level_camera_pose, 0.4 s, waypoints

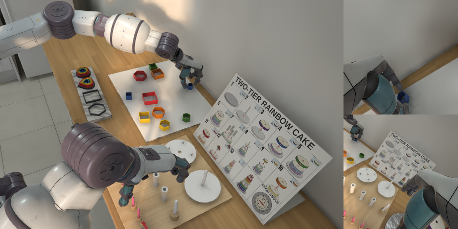R -14 583 352, 0 100 0, 84 0 54, 119, tips 21 -14 152, 30 130 154, 6 130 155. L 136 813 1041, 3 100 2, -88 4 -47, 20, tips 21 -30 153, 23 -86 155, 9 -54 93. Base. Camera 1711, 4 70 71, 100 -6 0
R497646338500600500584500554119t500500500i500500500m500500500 L534703510503600502412504453020t500500500i500500500m500500500 B500500500

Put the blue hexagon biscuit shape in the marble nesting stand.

L534704510503600502412504453015t500495500i500504500
